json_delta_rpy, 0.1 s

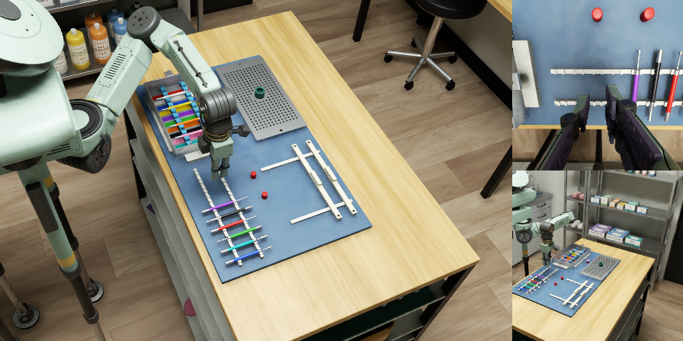R 535 -137 104, 0 1 -100, -1 -100 -1, 20. Base. Camera 186 -983 1289, 30 54 -79, 91 -41 6

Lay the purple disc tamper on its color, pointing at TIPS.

{"arm": {"position": {"x": -0.5, "y": -15.4, "z": -9.8}}}
